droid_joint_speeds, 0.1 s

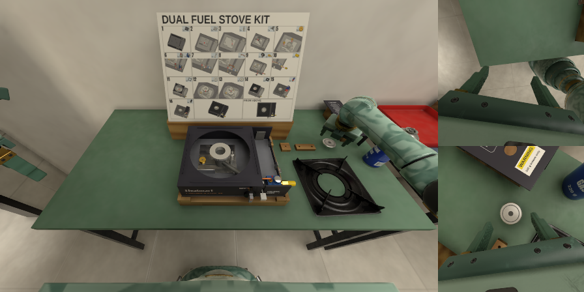R joints 57 47 -44 68 68 -93 85, 604 -489 61, 29 -30 -91, -71 -70 1, 78. L joints 135 94 -112 124 145 -131 59, 334 431 256, 0 0 -100, -35 -94 0, 87. Torso joints 315. Base. Head 0 50. Camera 152 0 546, 64 0 -76, 0 -100 0

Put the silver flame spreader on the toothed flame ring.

[0.00, -0.07, -0.02, -0.17, -0.09, 0.15, -0.11, 0.29, 0.00, 0.00, 0.00, 0.00, 0.00, 0.00, 0.00, 0.21, 0.000, 0.000, 0.000, 0.00, 0.00, 0.00]
